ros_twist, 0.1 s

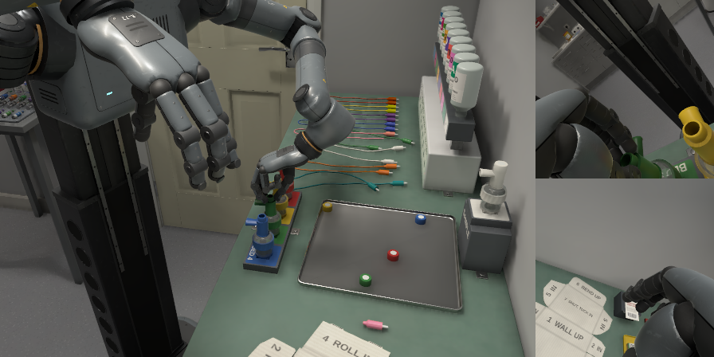R 516 -254 506, 0 0 -100, 100 0 0, 96, tips 17 -13 122, 29 106 123, 6 107 125, -18 107 121. L 303 163 129, -7 -15 -99, 79 60 -15, 11, tips 17 -35 123, 25 -63 124, 6 -62 126, -14 -42 56. Base. Camera 851 -529 729, -53 66 -53, 79 61 -4

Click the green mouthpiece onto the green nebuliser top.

right_twist: {linear: {x: 0.000, y: 0.000, z: 0.000}, angular: {x: 0.00, y: 0.00, z: 0.00}}
right_gripper: {position: 0.096}
right_thumb: {thumb_x: 0.000, thumb_y: 0.000, thumb_z: 0.000}
right_index: {index_x: 0.000, index_y: 0.000, index_z: 0.000}
right_middle: {middle_x: 0.000, middle_y: 0.000, middle_z: 0.000}
right_ring: {ring_x: 0.000, ring_y: 0.000, ring_z: 0.000}
left_twist: {linear: {x: 0.001, y: 0.001, z: 0.024}, angular: {x: 0.00, y: 0.00, z: 0.05}}
left_gripper: {position: 0.014}
left_thumb: {thumb_x: -0.001, thumb_y: 0.021, thumb_z: 0.002}
left_index: {index_x: 0.001, index_y: -0.019, index_z: 0.003}
left_middle: {middle_x: 0.000, middle_y: -0.023, middle_z: 0.002}
left_ring: {ring_x: 0.000, ring_y: 0.000, ring_z: 0.000}
cmd_vel: {linear: {x: 0.000, y: 0.000}, angular: {z: 0.00}}
